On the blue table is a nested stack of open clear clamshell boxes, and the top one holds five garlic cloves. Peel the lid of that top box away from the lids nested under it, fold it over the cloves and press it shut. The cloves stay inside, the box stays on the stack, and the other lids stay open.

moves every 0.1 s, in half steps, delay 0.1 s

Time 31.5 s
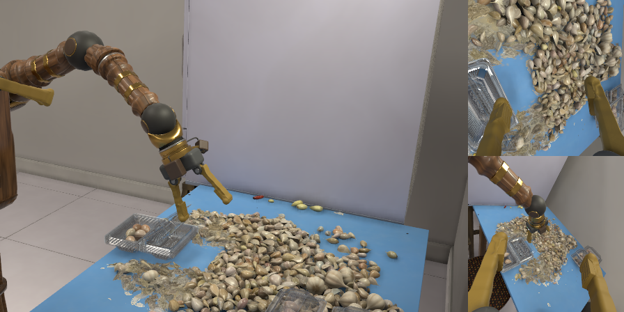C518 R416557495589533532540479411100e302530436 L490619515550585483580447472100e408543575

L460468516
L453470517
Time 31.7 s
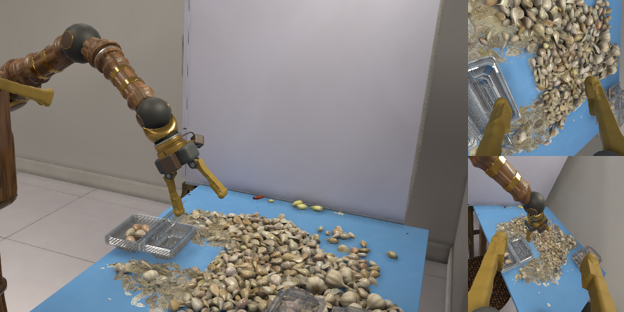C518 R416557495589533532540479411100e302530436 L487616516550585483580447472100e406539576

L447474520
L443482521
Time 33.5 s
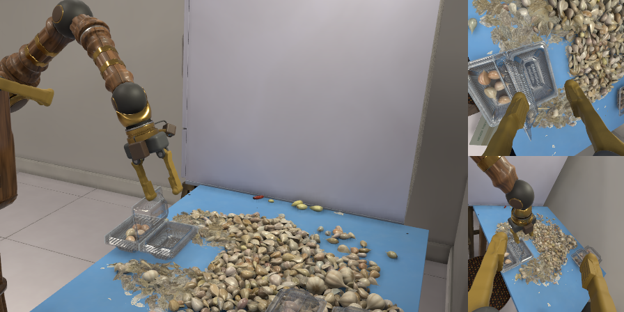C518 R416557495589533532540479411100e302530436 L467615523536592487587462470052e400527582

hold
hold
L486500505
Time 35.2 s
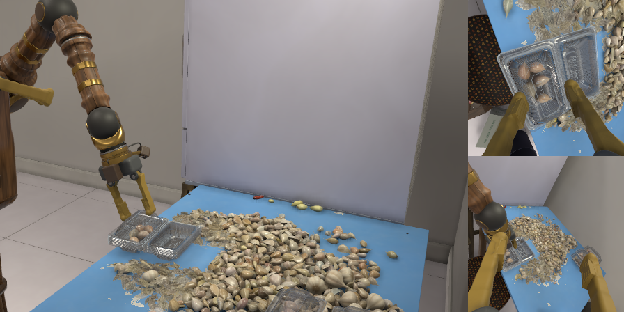C518 R416557495589533532540479411100e302530436 L452630528536592487587462470052e392523576

L534500487
L530500488
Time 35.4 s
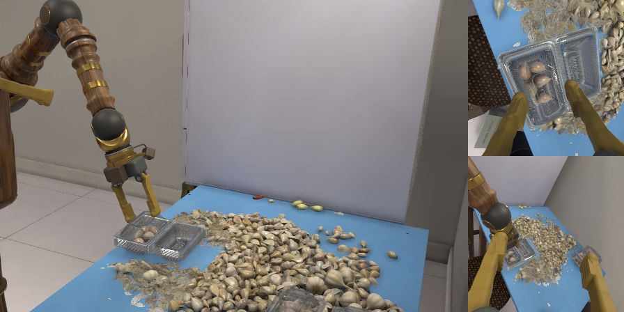C518 R416557495589533532540479411100e302530436 L455630527536592488587462470052e395525576

L522500491
L510508496
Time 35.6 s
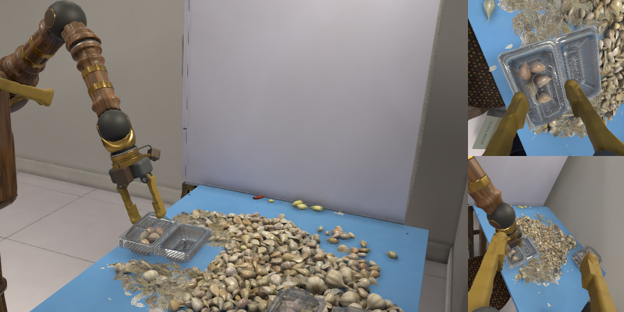C518 R416557495589533532540479411100e302530436 L458631526536592488587462470052e397527577

L500518500
L494524503
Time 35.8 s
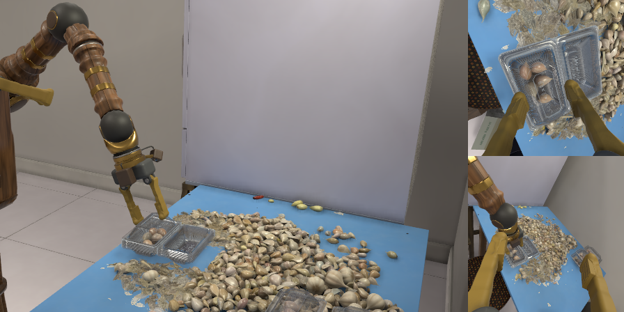C518 R416557495589533532540479411100e302530436 L459631526536592488587462470052e398528577

L494526503
L496524501
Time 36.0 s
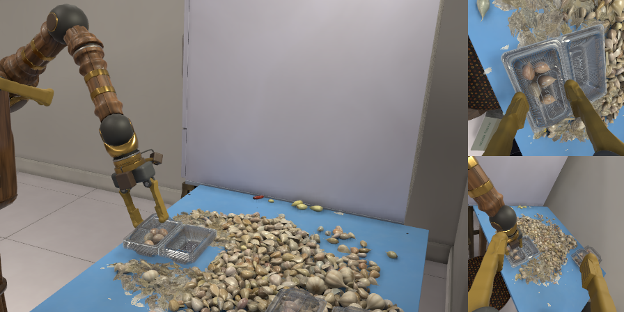C518 R416557495589533532540479411100e302530436 L459633526536592487587462470051e399529576

L497526500
hold
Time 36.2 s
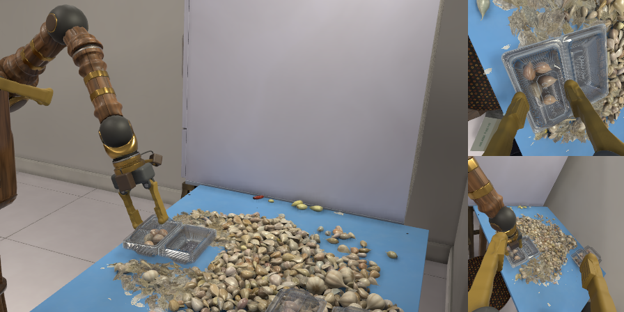C518 R416557496589533532540479411100e302530436 L459634526537592487587461470052e399530575

hold
hold
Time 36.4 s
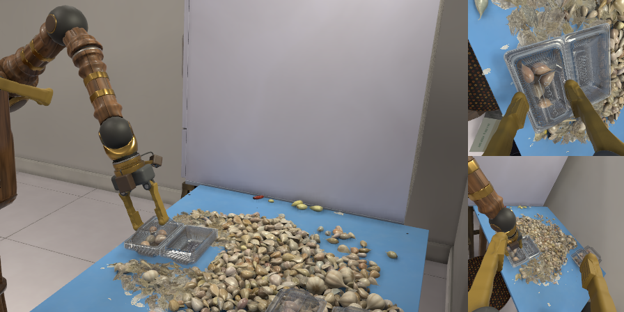C518 R416557496589533532540479411100e302530436 L459634526537592487587461470052e399530575

hold
hold
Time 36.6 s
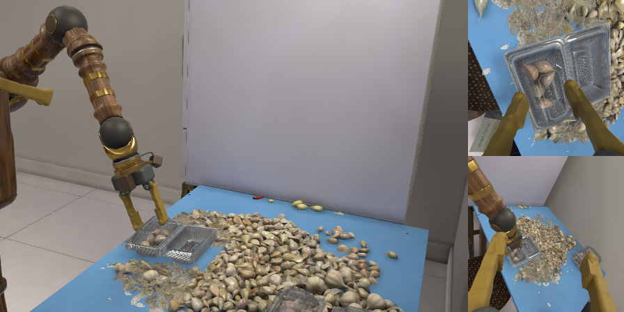C518 R416557496589533532540479411100e302530436 L459634526537592487587461470052e399530575

L494504503
L494488503e518518502
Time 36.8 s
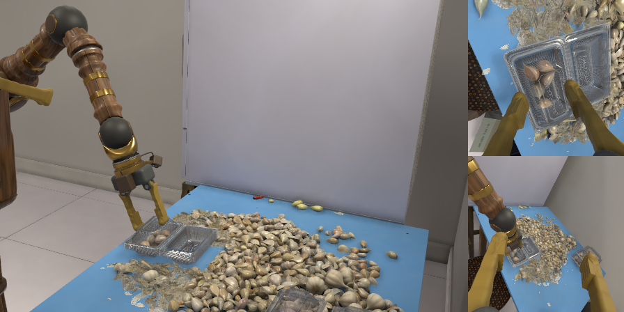C518 R416557496589533532540479411100e302530436 L459634526537592487587461470051e399530575

L494470503e515510510
L496450504501500501540e514502517
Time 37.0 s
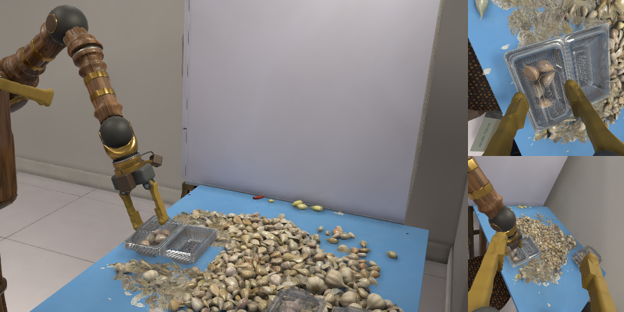C518 R416557495589533532540479411100e302530436 L459634526536592487587462470051e399530575

L497430508501500501540
L501418516501500504540
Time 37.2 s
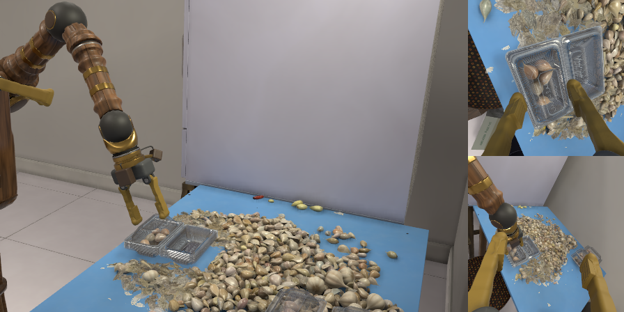C518 R416557495589533532540479411100e302530436 L459630526536592488587462470065e398528576

L503416527501500504526
L506418533501500504500
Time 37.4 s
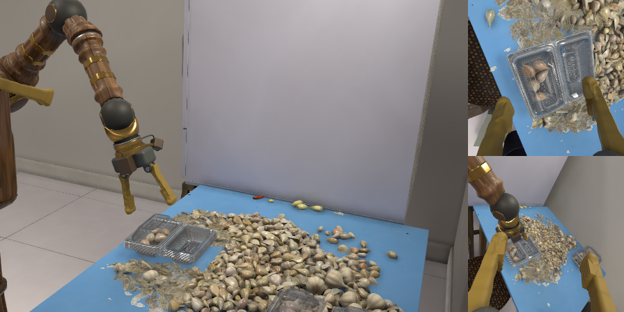C518 R416557495589533532540479411100e302530436 L459623527535593488588463469099e397525580

L506432533501500504500
L505450528
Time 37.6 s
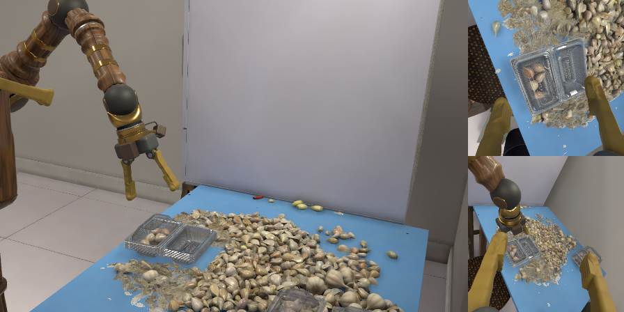C518 R416557495589533532540479411100e302530436 L460616530534593489588464469100e397522585

L502472520
L500486511
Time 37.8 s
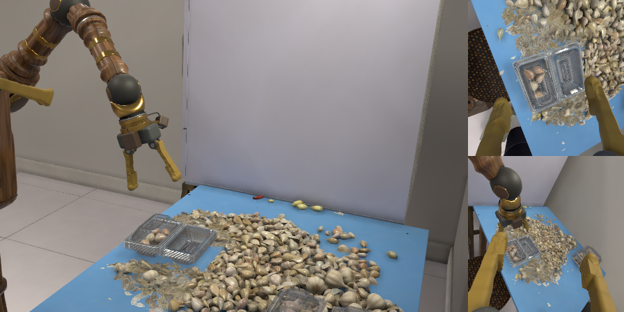C518 R416557495589533532540479411100e302530436 L461612533533594489589465469100e397520589

hold
hold
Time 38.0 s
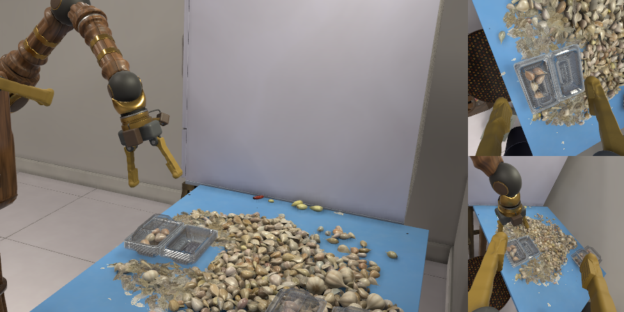C518 R416557495589533532540479411100e302530436 L461611533533594489589465469100e397520591

hold
hold
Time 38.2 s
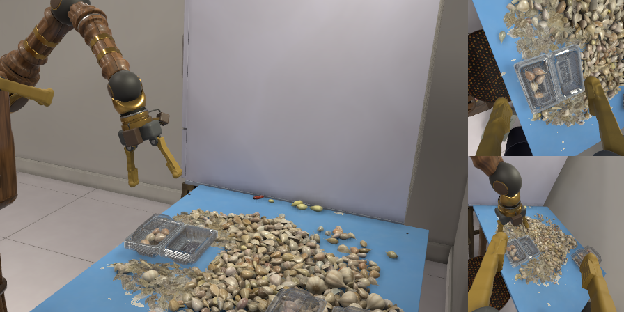C518 R416557495589533532540479411100e302530436 L461611533533594489589465469100e396520591

hold
hold
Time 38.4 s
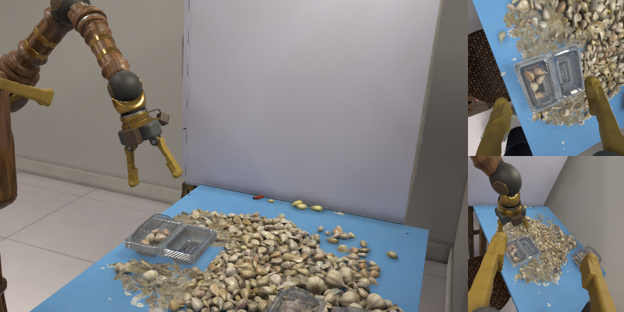C518 R416557495589533532540479411100e302530436 L461611533533594489589465469100e396520591

hold
hold
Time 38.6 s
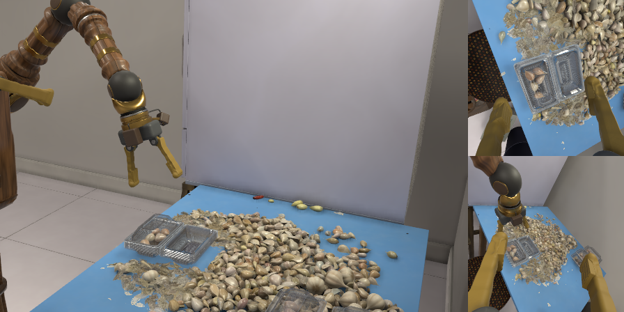C518 R416557495589533532540479411100e302530436 L461611533533594489589465469100e396520591

hold
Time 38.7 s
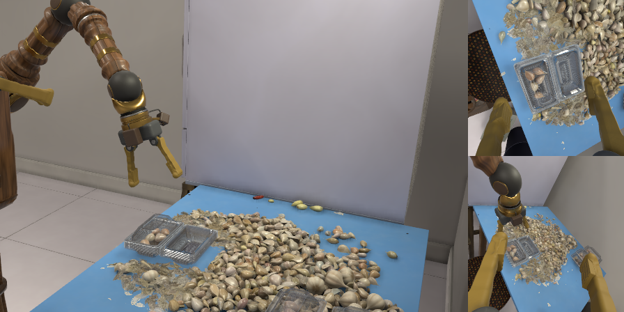C518 R416557495589533532540479411100e302530436 L461611533533594489589465469100e396520591

hold
hold
hold
L497498500
done
